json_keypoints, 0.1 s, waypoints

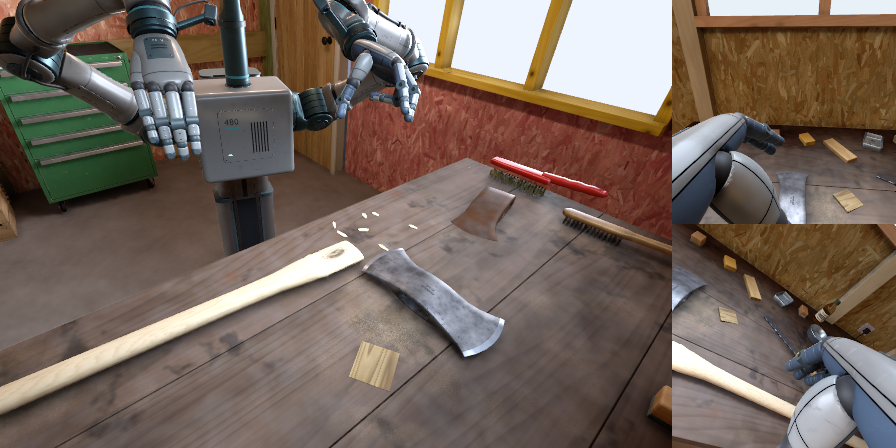R 513 -148 1225, 0 0 -100, 100 4 0, 93, tips 15 -10 122, 21 103 119, 4 105 123, -13 105 119, -28 101 98. L 565 135 1254, 53 -41 -74, -74 -64 -18, 93, tips 15 10 122, 23 -103 119, 6 -105 123, -9 -31 78, -18 -32 71. Camera 1084 -144 1437, -76 33 -57, 37 93 4
{"right": {"points": [512.6, -147.5, 1344.9, 456.2, -149.8, 1224.9, 569.2, -145.4, 1225.0], "thumb": [14.8, -9.7, 122.0], "index": [21.3, 103.4, 119.1], "middle": [3.9, 105.1, 122.9], "ring": [-12.6, 105.4, 119.5], "little": [-28.4, 101.5, 98.4]}, "left": {"points": [501.7, 184.0, 1343.4, 523.3, 98.9, 1243.9, 607.4, 171.8, 1264.1], "thumb": [15.0, 9.9, 122.0], "index": [23.4, -103.4, 119.1], "middle": [6.0, -104.9, 122.9], "ring": [-8.5, -31.4, 78.3], "little": [-18.4, -32.0, 71.0]}}

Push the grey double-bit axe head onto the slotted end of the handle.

{"right": {"points": [512.6, -147.5, 1344.8, 456.2, -149.8, 1224.8, 569.2, -145.4, 1224.8]}, "left": {"points": [535.8, 185.7, 1331.2, 574.1, 88.6, 1249.4, 650.7, 170.0, 1266.8], "thumb": [15.0, 9.7, 122.0], "index": [22.8, -103.4, 119.1], "middle": [5.5, -104.9, 122.9], "ring": [-8.6, -31.4, 77.9], "little": [-17.9, -32.3, 71.9]}}
